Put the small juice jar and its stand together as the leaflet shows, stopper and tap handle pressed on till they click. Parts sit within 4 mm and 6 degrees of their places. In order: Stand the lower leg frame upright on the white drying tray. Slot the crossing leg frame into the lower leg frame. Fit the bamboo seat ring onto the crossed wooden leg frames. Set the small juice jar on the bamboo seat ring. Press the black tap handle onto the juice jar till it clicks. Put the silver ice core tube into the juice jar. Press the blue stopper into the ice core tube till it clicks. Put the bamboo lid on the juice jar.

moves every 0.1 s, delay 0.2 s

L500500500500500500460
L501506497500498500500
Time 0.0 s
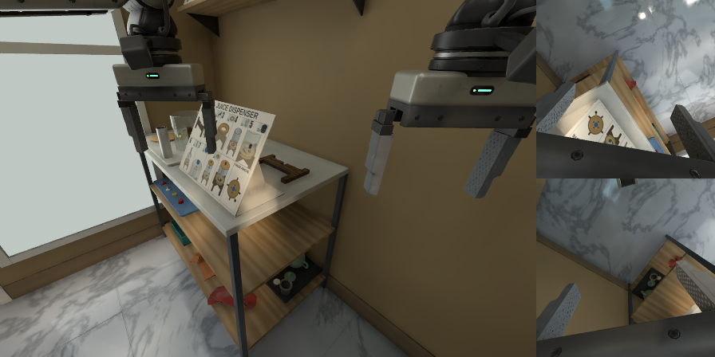C528 R548535309500600500400500506110e604492265 L464534341500600500400500507110e417491287 E503528

L503517492500495500500
L505530487500491500500
L506541482500488500500
L508549478500485500500e488506497
L509553476500484500500e492505499
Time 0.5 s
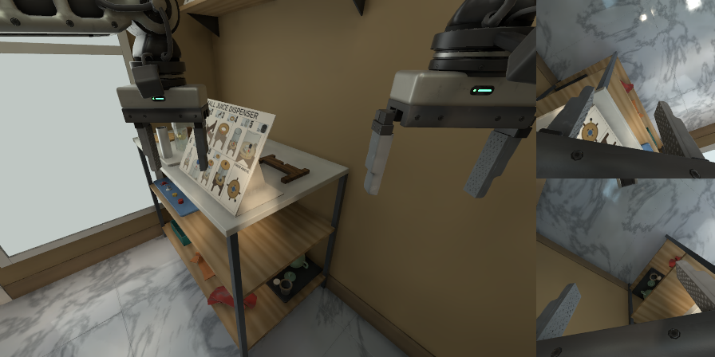C528 R548535309500600500400500506110e604492265 L465545336500600500400500495070e412494287 E503528

L509555475500483500500e495506502
L509555475500483499500e498508505
L509555475500483499500e500512509
L510554476500483500500e501519514
L509555476500483500500e501527518
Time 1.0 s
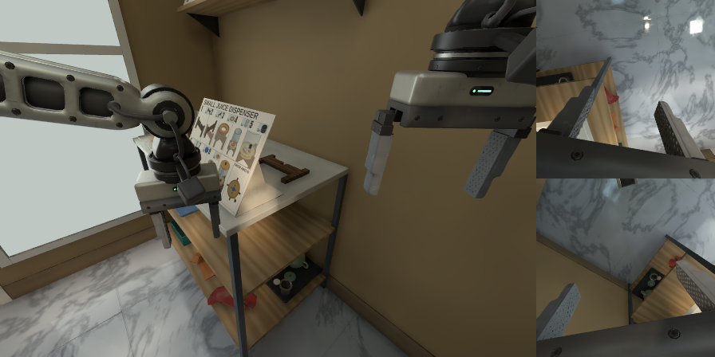C528 R548535309500600500400500506110e604492265 L470575322500600500406500465070e410498289 E503528

L509554476500483500500e504527519
L509551476500484499500e506528518
L508546479500486499500e506527516
L506536484500489500500e508521513
L504524489500492500500e506516509
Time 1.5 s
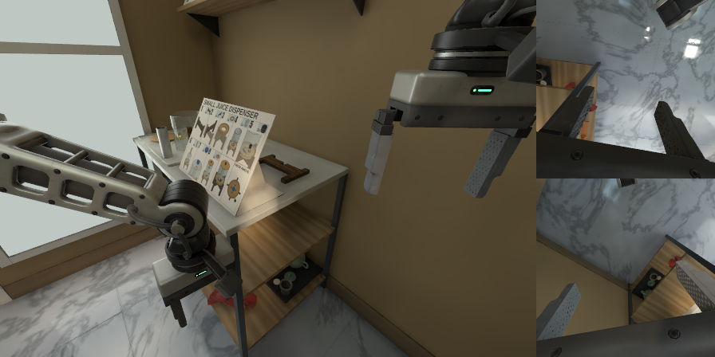C528 R548535309500600500400500506110e604492265 L475602310500600500421500439070e413512298 E503528

L502514494500495500500e501512505
L501505498e499507502
hold
L500500500
hold
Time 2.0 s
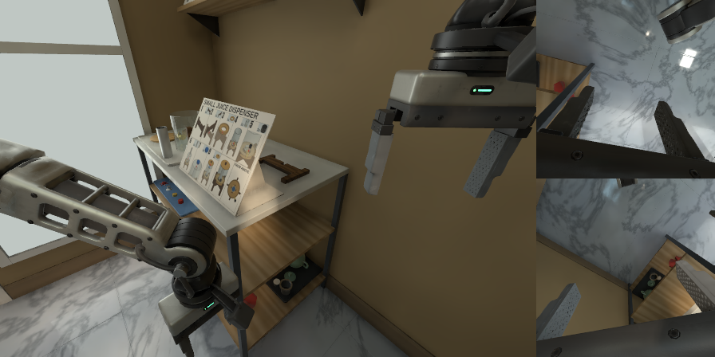C528 R548535309500600500400500506110e604492265 L476610307500600500426500433070e414517301 E503528

R500499500 L500499500
R500495500e500495500 L500494500e500494500
R500489500e500489500 L500489500e500488500
R500483500e500483500 L500484500e500483500
R500480500e500480500 L500480500e499480500
R500476500e499478500 L500475500e499477499
R500474500e499478500 L500474500e498477498
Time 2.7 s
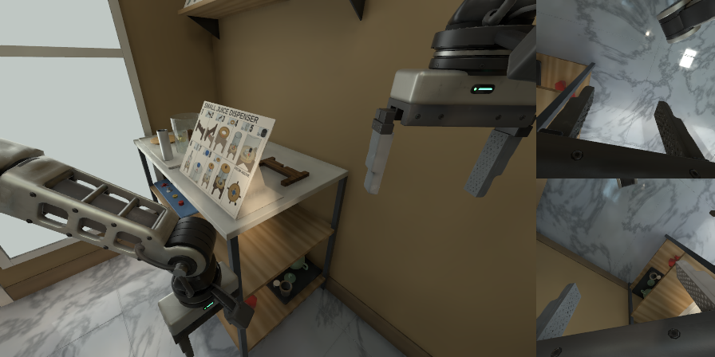C528 R548535309500600500400500506110e604491265 L476609307500600500426500433070e414516301 E503528

R500477500e499479500 L500477500e499478499
R500480500e500480500 L500479500e500479500
R500480500e500480500 L500480500e500479500
R500480500e500480500 L500480500e500480500
R500481500e500480500 L500482500e500481500
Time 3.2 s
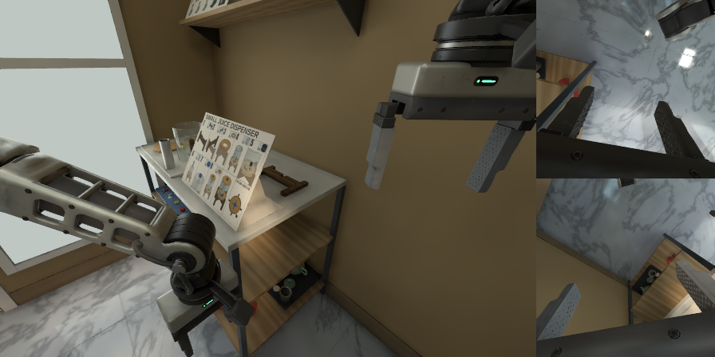C528 R548533309500600500400500506110e604491265 L476607307500600500426500433070e414515300 E503528

R500480500e500480500 L500480500e500481500
R500480500e500480500 L500480500e500480500
R500481500e500480500 L500481500e500480500
R500481500e500480500 L500480500e500480500
R500480500e500480500 L500480500e500480500
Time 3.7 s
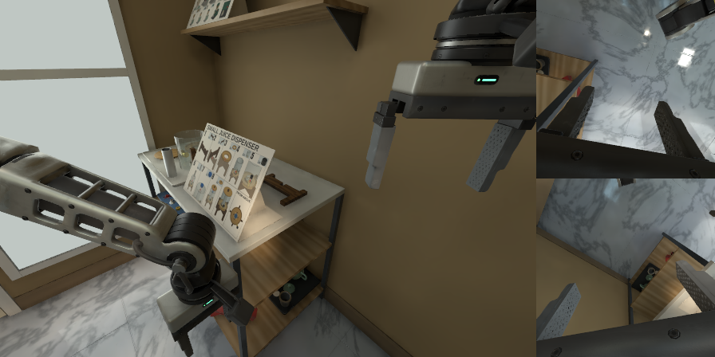C528 R548533309500600500400500506110e604491265 L476608307500600500426500433070e414515300 E503528

R500480500e500480500 L500480500e500480500
R500480500e500480500 L500480500e500480500
R500480500e500480500 L500480500e500480500
R500480500e500480500 L500481500e500480500
R500481500e500480500 L500481500e500480500
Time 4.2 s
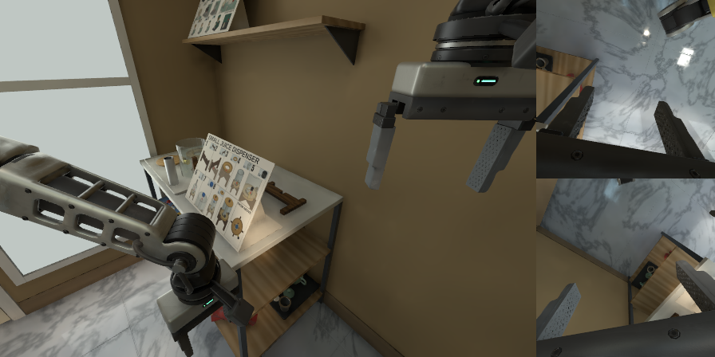C528 R548533309500600500400500506110e604490265 L476607307500600500426500433070e414515300 E503528

R500480500e500480500 L500480500e500480500
R500480500e500480500 L500480500e500480500
R500481500e501481501 L500481500e500481500
R500485500e501481501 L500485500e501482502
R500490500e502485500 L500490500e501487502
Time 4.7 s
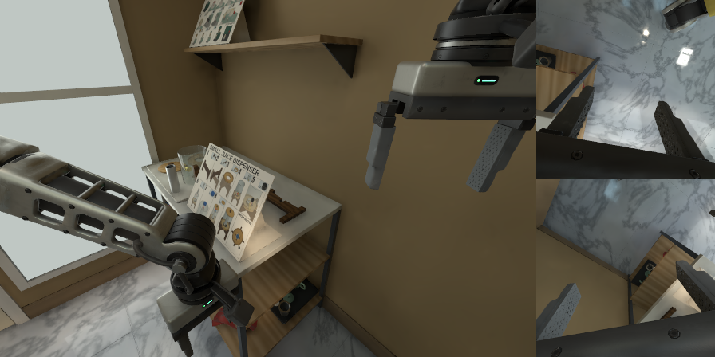C528 R548533309500600500400500506110e604491265 L476608307500600500426500433070e414515300 E503528

R500496500 L500495500e501493501
L500499500
hold
hold
hold
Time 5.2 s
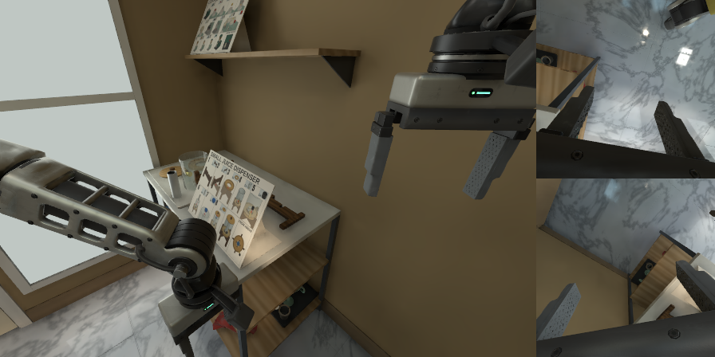C528 R548535309500600500400500506110e604492265 L476610307500600500426500433070e414517301 E503528

hold
B504500496
B512500489
B523500479
B534499469
B543498460
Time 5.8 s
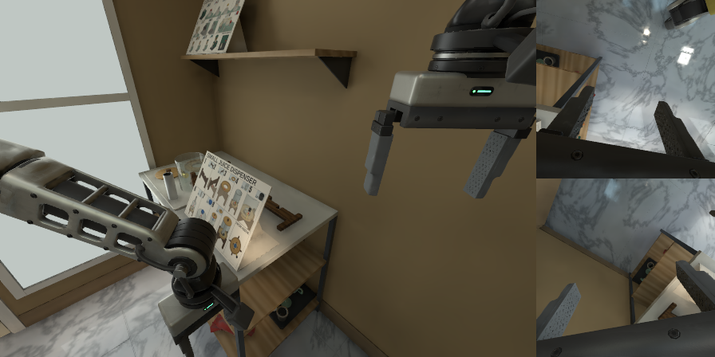C528 R548535309500600500400500506110e604492265 L476609307500600500426500433070e414517301 E503528

R502500501 L501500501 B550498452
L501500501 B557497446
L501500501 B563497441
B567496437
B568496435
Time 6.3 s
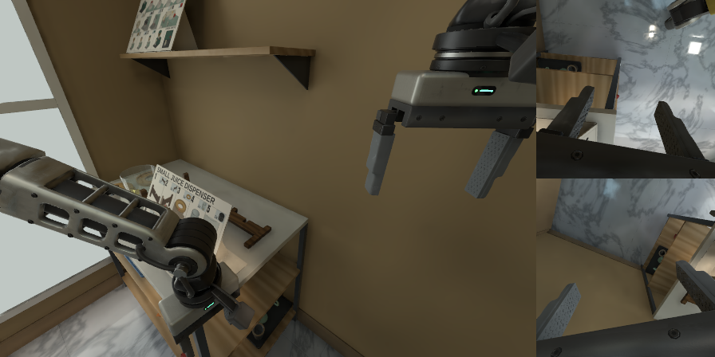C528 R548535309500600500400500506110e605492265 L476609307500600500426500433070e415517301 E503528

B569496435
B568496436
B565496438
B560496442
B555497448
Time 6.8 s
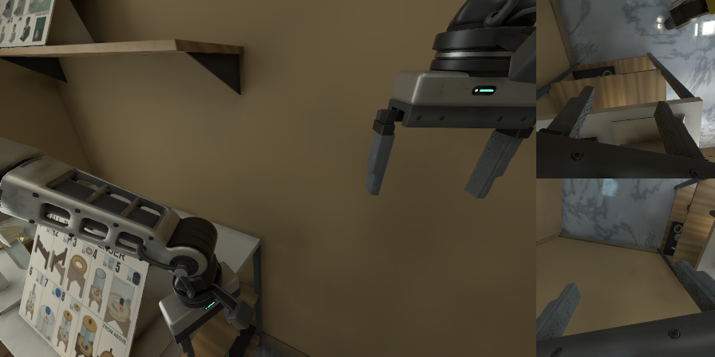C528 R548535308500600500400500506110e604492264 L476610307500600500426500433070e415517300 E503528

B548498455
B540499463
B530499471
B520499481
B510500491
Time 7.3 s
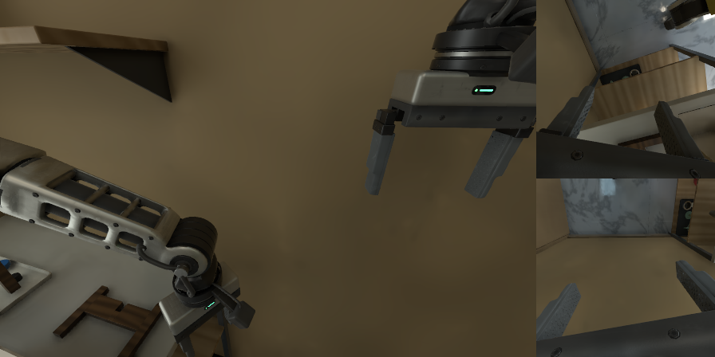C528 R548535308500600500400500506110e604492264 L476610307500600500426500433070e415517300 E503528

R498499499 L499499499
hold
R499500499 L499500499
hold
hold
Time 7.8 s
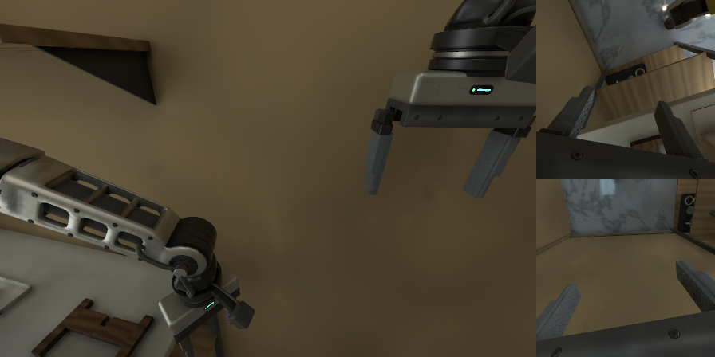C528 R548535309500600500400500506110e604492265 L476609307500600500426500433070e414517301 E503528

hold
L494503503500494500480
L488506507500486500500e487511496
L481510510500479500500e479517493
L477512513500474500500e476522491
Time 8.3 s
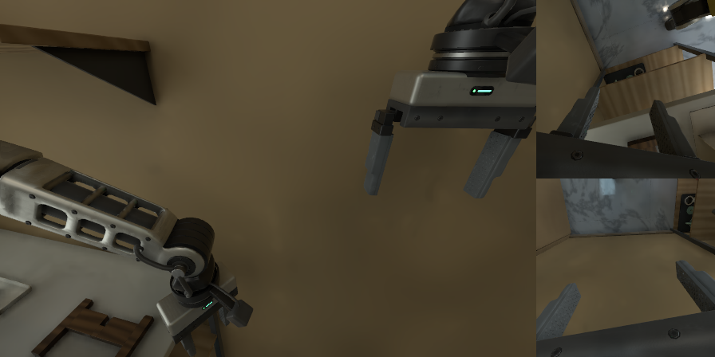C528 R548535309500600500400500506110e604492265 L473611308500600500432500426050e412519300 E503528

L475513514500471500500e475522489
L474513514500470500500
L474513514500470500500
L474514515500470500500
L474514515501470500500e484516488
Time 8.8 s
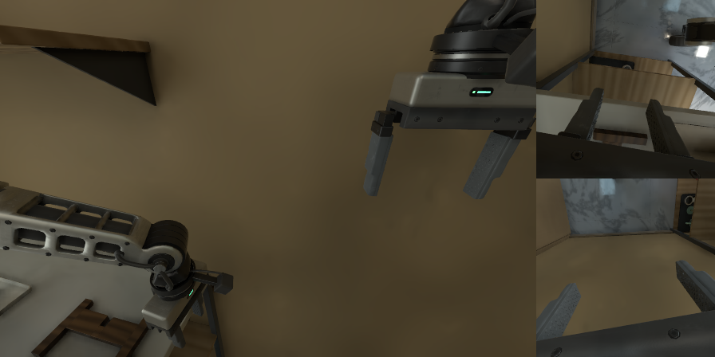C528 R548535309500600500400500506110e604492265 L460618315500600500478500402050e400529295 E503528

L474513514501471500500e485515488
L473513514500471500500e489513490
L474513514500470500500e490508491
L474514514500470500500e493507493
L474513515500470500500
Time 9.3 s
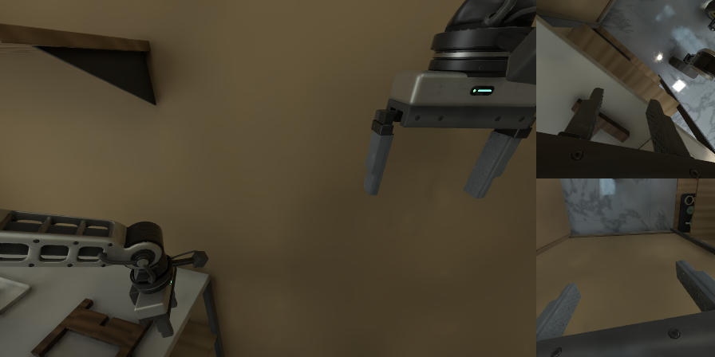C528 R548535309500600500400500506110e604492265 L446625323500600500533500406050e393535289 E503528

L474514514500471500500
L474513514500471500500
L474513514500470501500
L474513515501470501500
L475513514501471500500
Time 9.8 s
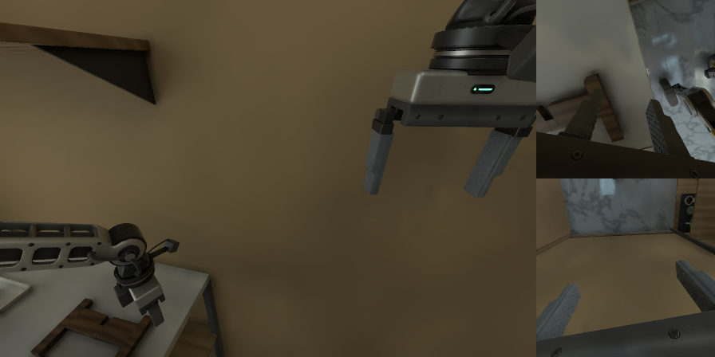C528 R548535309500600500400500506110e604492265 L432632331500600499578500437050e391539286 E503528

L476514513500473500500
L482516510500480500500
L490518506500488500500
L495512503
L499504501501499500500
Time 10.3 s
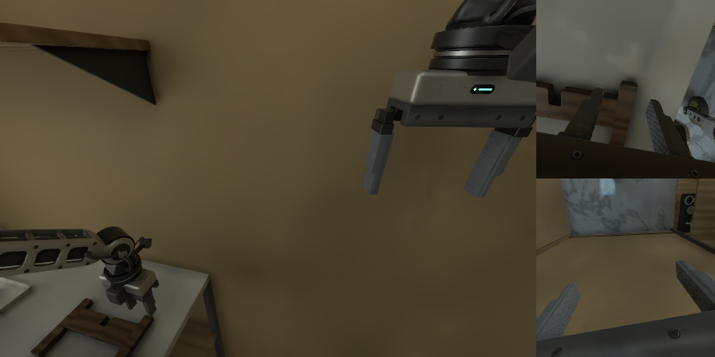C528 R548535309500600500400500506110e604492265 L422640337500600499597500474050e391543287 E503528

L500500500
hold
L500500499
L504504496
L506508493e502500502
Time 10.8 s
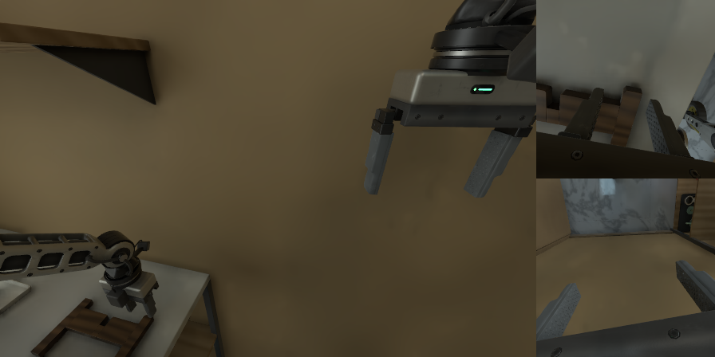C528 R548535309500600500400500506110e604492265 L422641337500600500597500475050e391544287 E503528

L505514494e505503505
L502518498
L500518500
L500513500
L500507500
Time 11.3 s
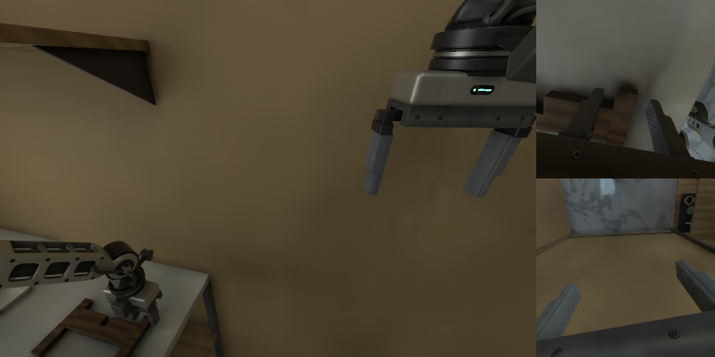C528 R548535309500600500400500506110e604492265 L423649335500600500597500475050e394547289 E503528

hold
hold
hold
L500499500499500500460
L500500500499500500460
L500500501500500500460
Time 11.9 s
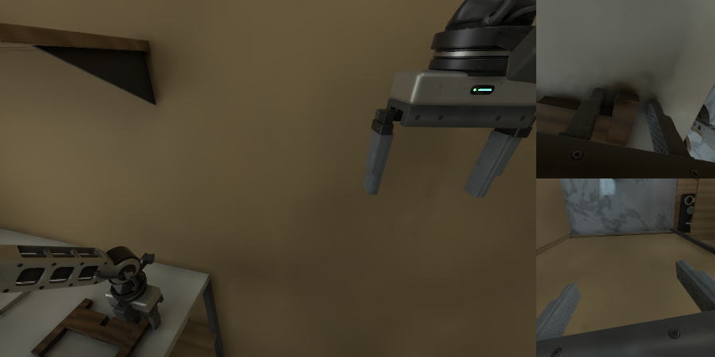C528 R548535309500600500400500506110e604492265 L423650335500600500597500475045e394548289 E503528

L500500500500500500490
L500500500500500500490
L500500500500500500490
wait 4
L504488499
L512477496500501500500
L530477490499502500500
L548484483498502500500
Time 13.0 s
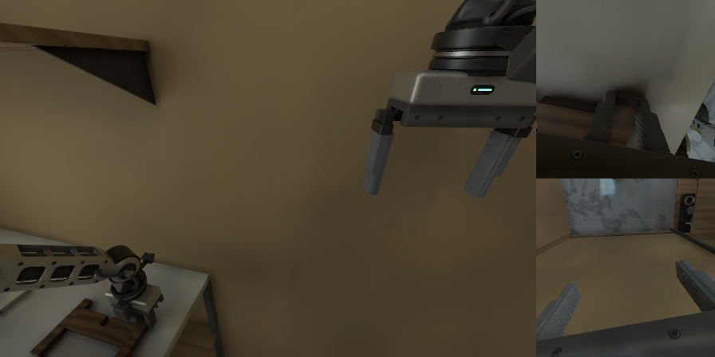C528 R548535309500600500400500506110e604492265 L425647335501600500597499475023e393545288 E503528

L558488480498503500500
L560489478499504500500e521495519
L560489476499504500500e527495522
L559489474500504500500
L557489471500503500500
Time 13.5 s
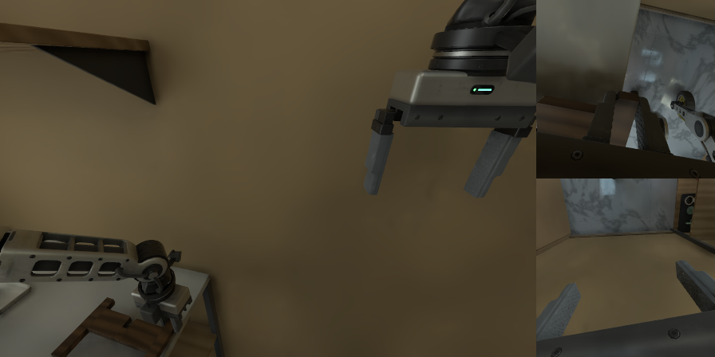C528 R548535309500600500400500506110e604492265 L451639325501600498595498470023e402542296 E503528

L555489467500502500500
L549489461
L542490455
L535492451500498501500e530504512
L530494449500497501500e533506511
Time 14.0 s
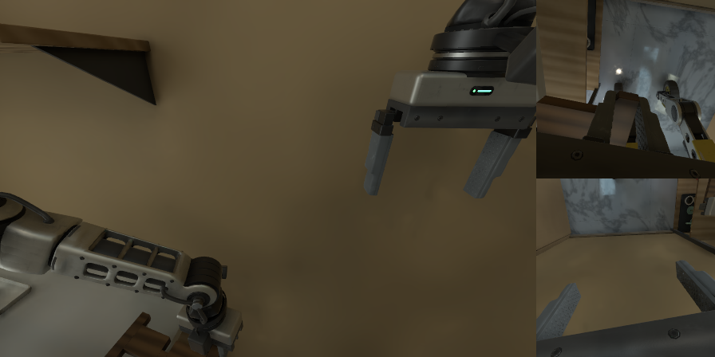C528 R548535309500600500400500506110e604492265 L480634306501600498594499466023e417544305 E503528

L526495447500496502500
L524496446500496502500
L521495447500496501500
L516495450501496500500
L510496460501497499500e527513500
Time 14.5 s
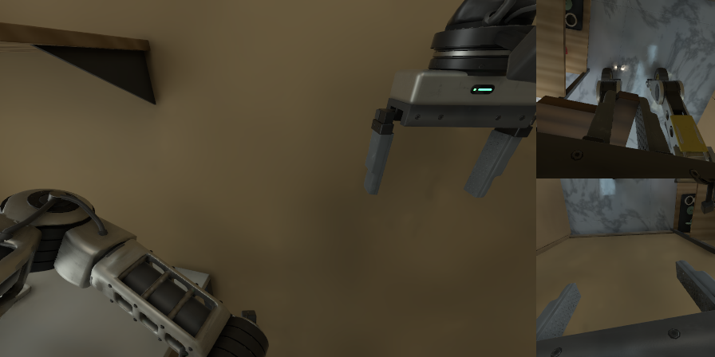C528 R548535309500600500400500506110e604492265 L494631278499600499596501472023e436550309 E503528

L505497458496497499490e521512498
L501500459492497499490
R500500500 L499500500500500500490
hold
hold
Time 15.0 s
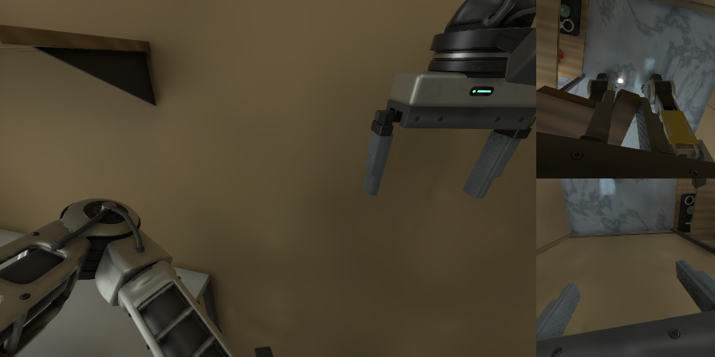C528 R548535309500600500400500506110e604492265 L499628272500600510596503471026e444551309 E503528

L501501494
hold
L501500495
L500500496
L500500497
L500500498
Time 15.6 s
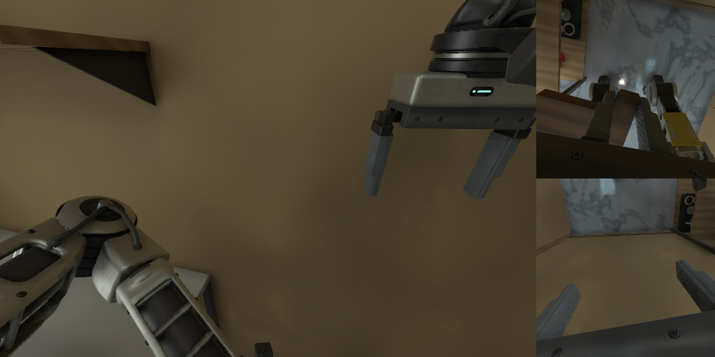C528 R548535309500600500400500506110e604492265 L498628274500599510595503470025e443551309 E503528

L500500498
L500500499
L500500500
L500500500
B499500498
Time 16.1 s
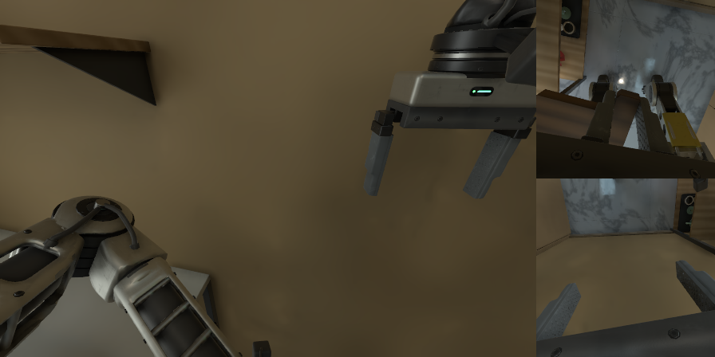C528 R548535309500600500400500506110e604492265 L498629274500600509596503471024e442551309 E503528

L500500499 B496500493
L500500498499499500490 B493500486
B489500479
B485500472
L501500499 B482501466
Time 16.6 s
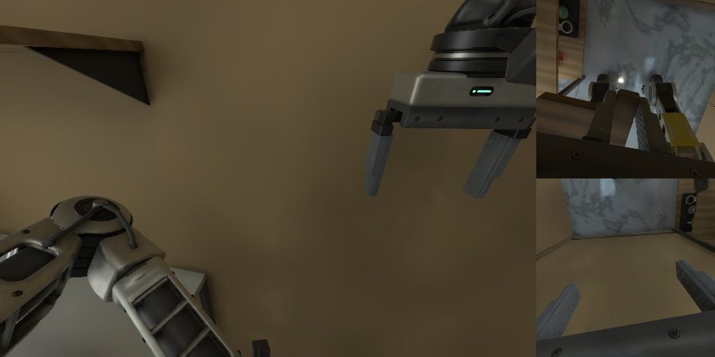C528 R548535309500600500400500506110e604492265 L498629274500600509596502471024e442551309 E503528

B479501460
R500500499 B476501454
R501500500 B471501446
B468502440
B466502435
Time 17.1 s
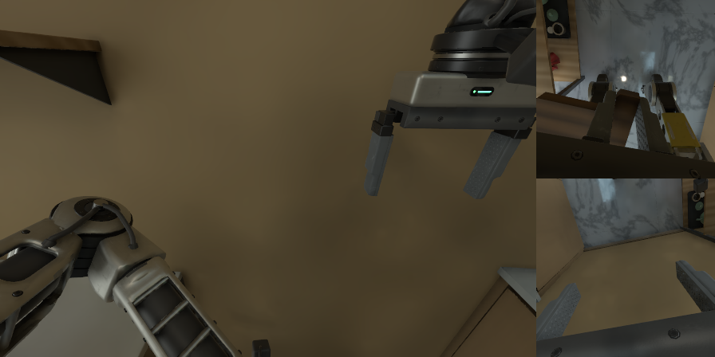C528 R548535308500600500400500506110e604492264 L498629274500600509596502471024e442551309 E503528

B464502430
R500500499 B461503426
B459503423
B458503421
L500499499 B457503418
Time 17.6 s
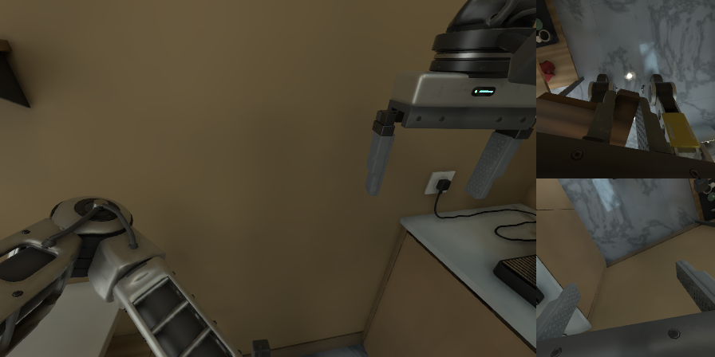C528 R548535308500600500400500506110e604492264 L498629274500600509596502471024e442551309 E503528

B456504416
B455504415
B455504414
B455503414
B456503415
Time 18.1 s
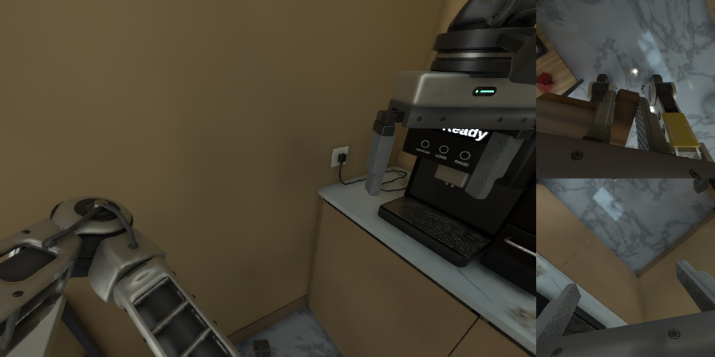C528 R548535308500600500400500506110e604492265 L498629274500600509596503471024e442551309 E503528

B457503417
B458504419
B458503421
B460503424
B462502428
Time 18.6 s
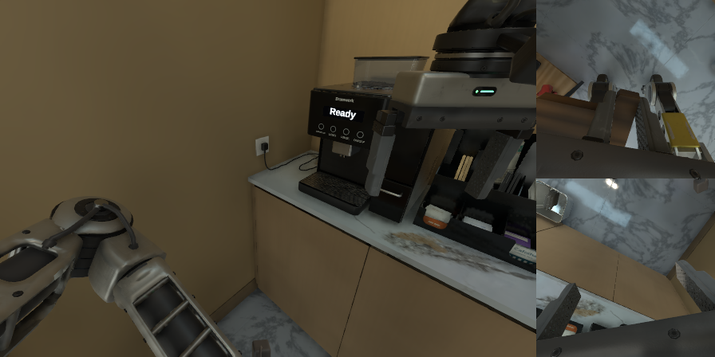C528 R548535308500600500400500506110e604492264 L498629274500600509596502471024e442551309 E503528

B465502432
R499500501 B467502437
B470502442
B472501448
B476501454
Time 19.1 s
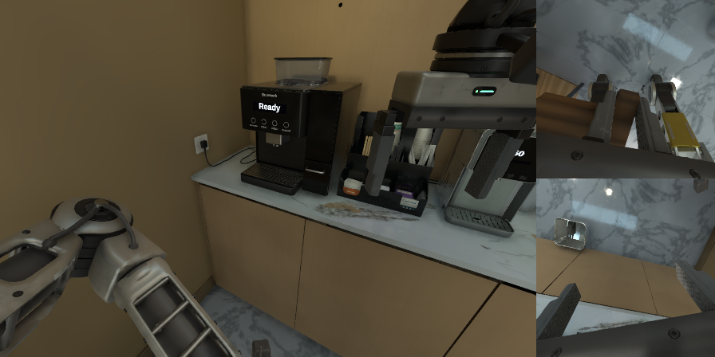C528 R548535308500600500400500506110e604492265 L498629274500600509596503471024e442551309 E503528

B479501460
R499500501 B483501467
B486500474
B490500481
B494500488
